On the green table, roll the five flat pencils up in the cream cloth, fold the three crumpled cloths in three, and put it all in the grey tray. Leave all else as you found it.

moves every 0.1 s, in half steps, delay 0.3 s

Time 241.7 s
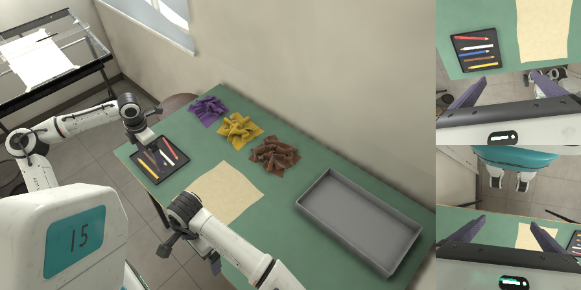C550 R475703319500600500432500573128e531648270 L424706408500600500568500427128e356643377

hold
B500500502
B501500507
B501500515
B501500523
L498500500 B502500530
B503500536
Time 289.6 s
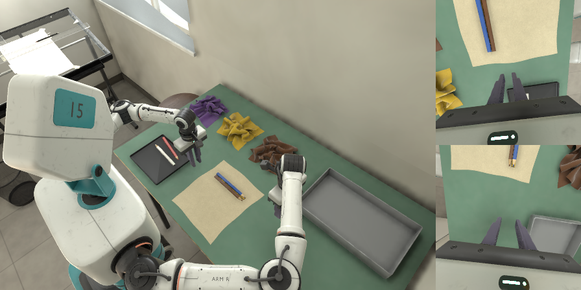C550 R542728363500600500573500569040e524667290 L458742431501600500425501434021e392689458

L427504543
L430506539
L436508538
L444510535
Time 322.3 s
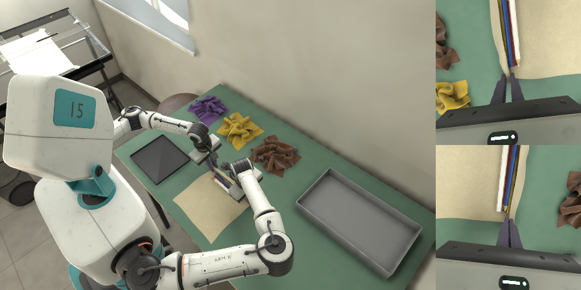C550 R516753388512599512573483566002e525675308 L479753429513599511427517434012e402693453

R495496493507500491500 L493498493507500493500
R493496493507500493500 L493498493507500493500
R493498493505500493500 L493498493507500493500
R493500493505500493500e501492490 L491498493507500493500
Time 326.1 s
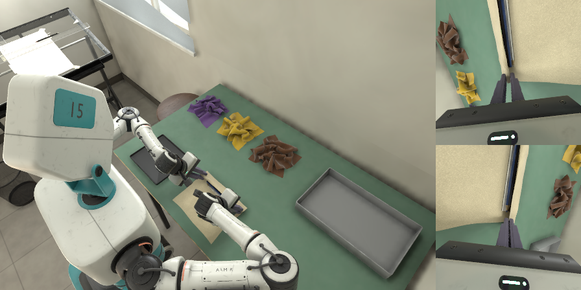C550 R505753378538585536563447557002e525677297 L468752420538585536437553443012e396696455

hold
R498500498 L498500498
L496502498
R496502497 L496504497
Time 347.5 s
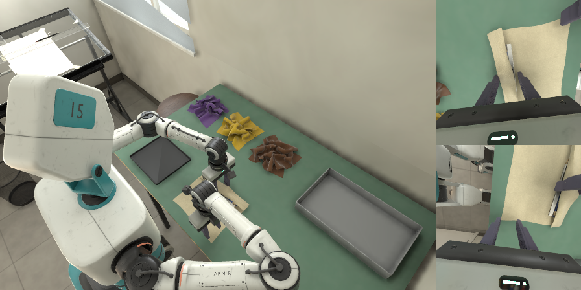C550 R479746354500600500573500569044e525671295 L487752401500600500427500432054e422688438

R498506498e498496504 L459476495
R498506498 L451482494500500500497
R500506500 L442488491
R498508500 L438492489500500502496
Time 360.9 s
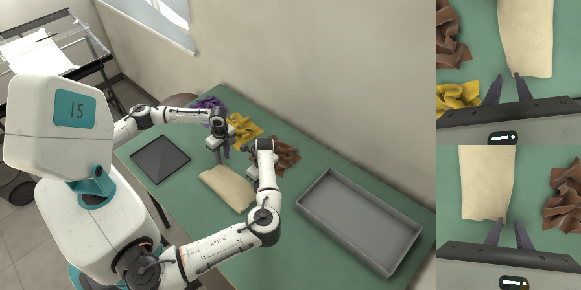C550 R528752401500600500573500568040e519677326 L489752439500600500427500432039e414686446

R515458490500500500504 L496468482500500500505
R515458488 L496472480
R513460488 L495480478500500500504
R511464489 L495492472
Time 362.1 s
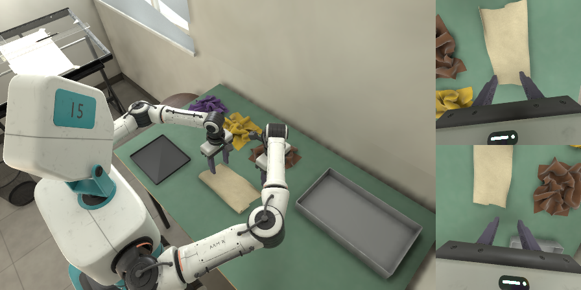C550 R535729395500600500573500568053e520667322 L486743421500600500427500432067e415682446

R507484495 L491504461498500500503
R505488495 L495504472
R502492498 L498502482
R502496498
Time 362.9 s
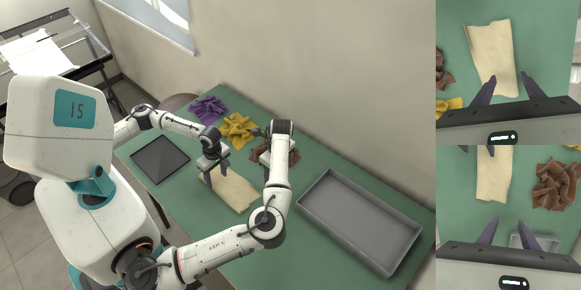C550 R537723393499600500573500568056e520664320 L483744407500600500427500431070e417684443

hold
L500504500
L500508500
L500514500
L500520498
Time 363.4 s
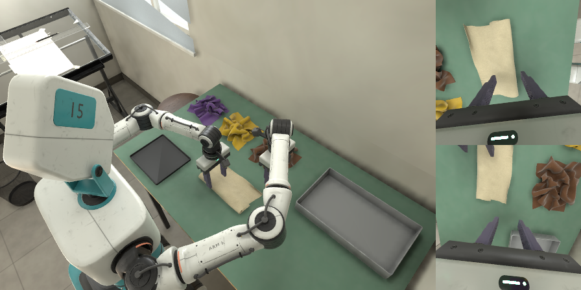C550 R537723393500600500573500568056e520664320 L483744407500600500427500431070e417684444

L502524498
L502526500
L500528500
L500528500
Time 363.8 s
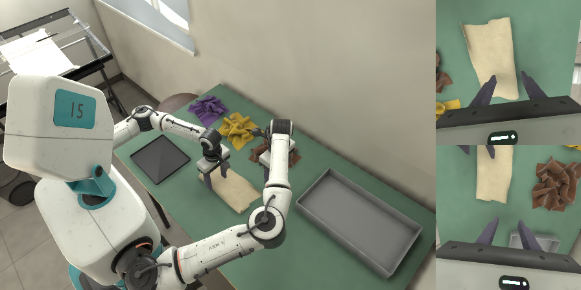C550 R537723393500600500573500568056e520664320 L483747407500600500427500431070e417686443

L500526500
L502520500
L502514498
L500510498
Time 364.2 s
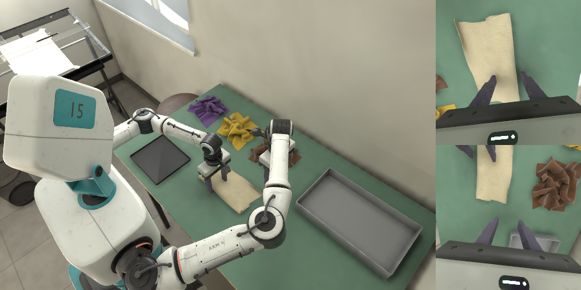C550 R537723393500600500573500568056e520664320 L483754407500600500427500431070e417689443

L500506500
hold
hold
hold
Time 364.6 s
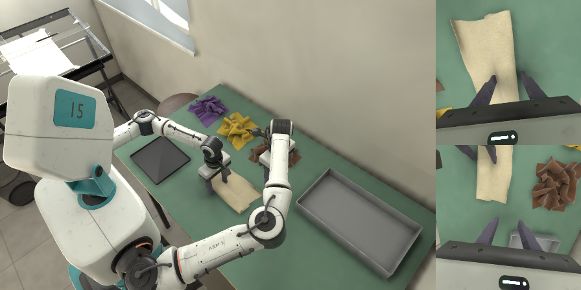C550 R537723393500600500573500568056e520664320 L483757407500600500427500431070e417691443

L500500500500500500497
hold
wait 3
L500500500500500500497
hold
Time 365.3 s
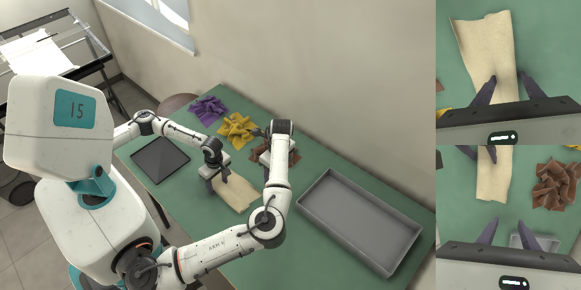C550 R537723393500600500573500568056e520664320 L483757407500600500427500431070e417691443

L500500500500500500497
hold
L500500500500500500497
hold
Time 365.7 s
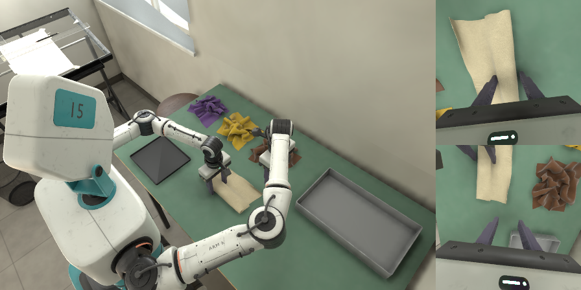C550 R537723393500600500573500568056e520664320 L483757407500600500427500431064e417691443

L500500500500500502497
hold
L500500500500500500497
hold
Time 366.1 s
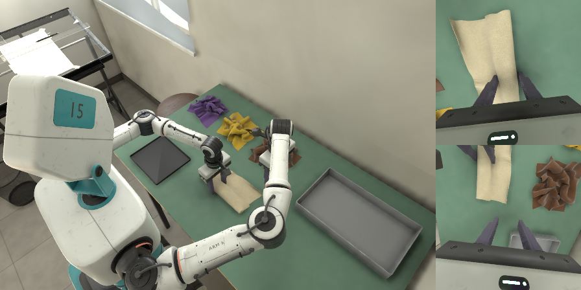C550 R537723393499600500573500568056e520664320 L483757407501600500427500431058e417691443

L498500500500500500497
hold
L500502500500500500497
hold
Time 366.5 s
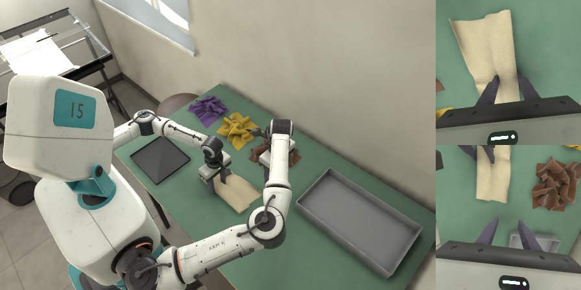C550 R537723393500600500573500568056e520664320 L483757407500600500427500431052e417691443

L500500500500500500497
hold
L500500500500500500497
hold
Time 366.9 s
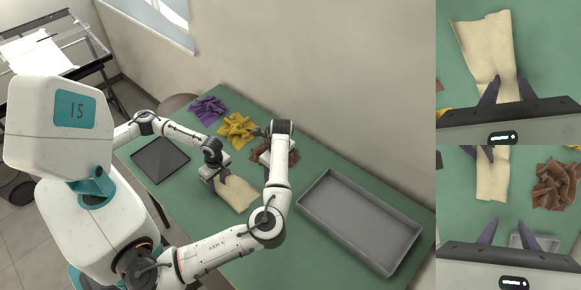C550 R537723393500600500573500568056e520664320 L483757407500600500427500432047e417691443

L500502500500500500497
Le502494500
L500500500500500500497
hold
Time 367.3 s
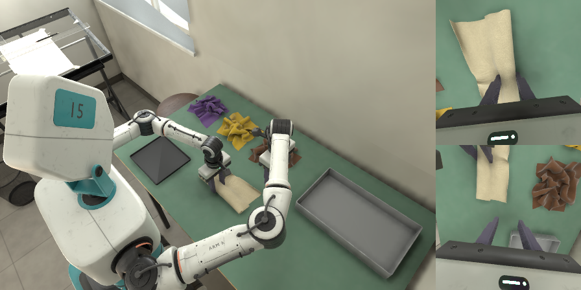C550 R537723393500600500573500568056e520664320 L483757407500600500427500432041e417691443

L500500500500500500497
hold
hold
L500502498500500500497
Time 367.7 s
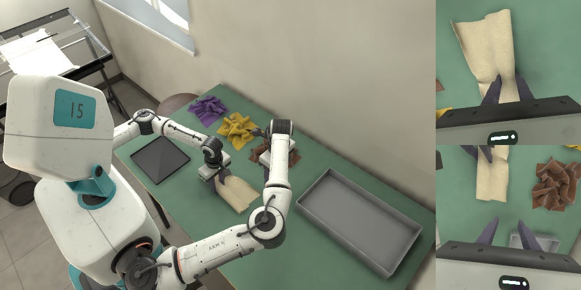C550 R537723393500600500573500568056e520664320 L483757407500600500427500432037e417690443

hold
L500502500500500500497
hold
hold
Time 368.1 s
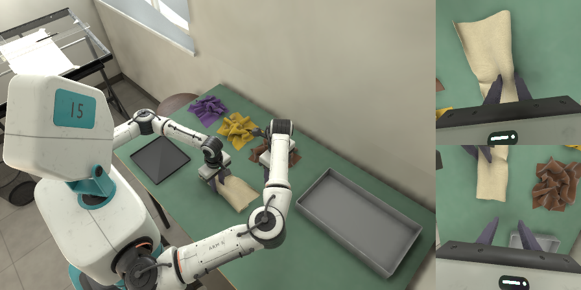C550 R537723393500600500573500568056e520664320 L483757407500600500427500431032e417690443

L498502500500500500497
hold
L500504500500500502497
L500500500
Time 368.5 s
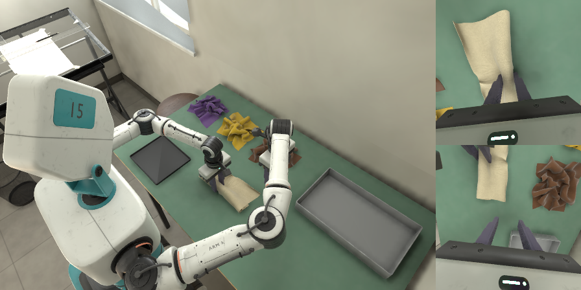C550 R537723393500600500573500568056e520664320 L483757407500600500427500431030e417690443

R500498500 L498496500500500500497
R500496502 L500492500500500498500
R498494502 L502484500502500496500
R498494500 L502478502503500496500
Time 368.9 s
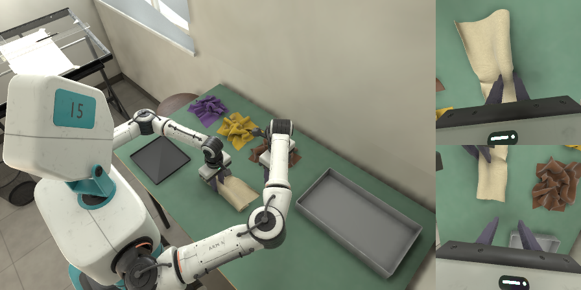C550 R537723393500600500573500568056e520664320 L483757407500600500427500431026e417690442

R498492500 L500476502504500498497
R498490502 L502476502505500495500
R498490502 L502476500505500495507
R498488502 L502476502505500495507
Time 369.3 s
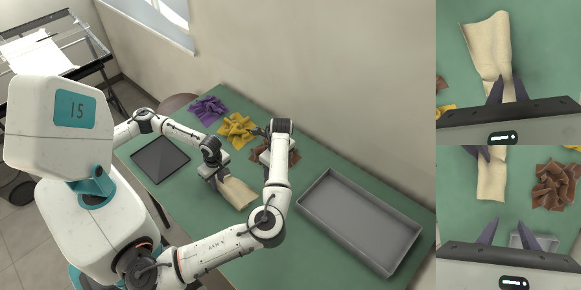C550 R537722393500600500573500568056e520663320 L483754407502600502427503431025e417688443

R498488502 L502478502505500493500
R498488502 L502480504507500491500
R496490502 L504480503507500491500
R496490502 L507480505511500489500
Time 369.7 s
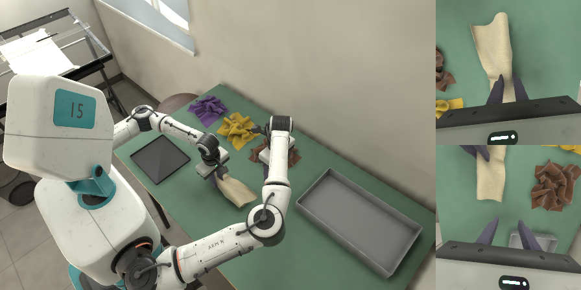C550 R537720394499600500573500568056e520662321 L484749407506600506427508432023e417685444

R497490504 L507480507512500486500
R497490504 L507482509514500484500
R496494502 L509482509518500482500
R496494502 L511480511520500480500
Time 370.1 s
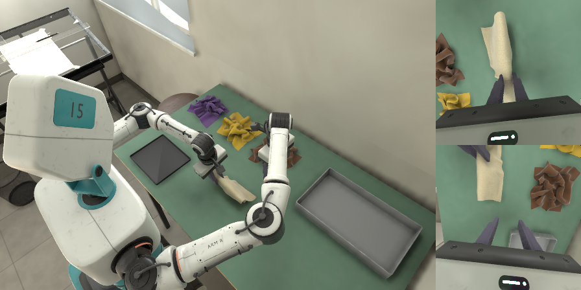C550 R536717394500600500573500568056e519661322 L485744408513598512429518432023e416683445

R495494505 L513480510520500480500e498480502
R493494507 L514484512520500480500
R491496507498500500500 L514484512522500479500
R489496509 L511486511519500478500
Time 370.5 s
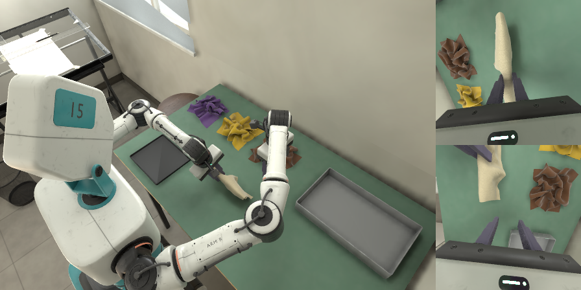C550 R536716395499600500573500568056e519661323 L487740410527593525432537436023e415680446

R485494510498500502503 L514486512519500478500
R483494512 L512488513520500480500
R483494512 L511490511518500482500
R483494512498500502500 L511492511516500482500
